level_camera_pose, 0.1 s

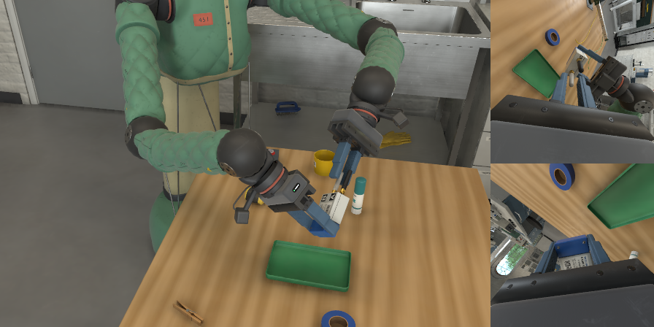R 145 592 699, 72 66 -20, -37 61 70, 54. L 187 537 790, -38 58 -72, -71 -69 -18, 20. Camera 747, 0 54 84, 100 0 0
R536648425572566480463561570054 L547634447462558428429431482020

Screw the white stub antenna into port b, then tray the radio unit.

R536648425572566480464561570044 L547633448
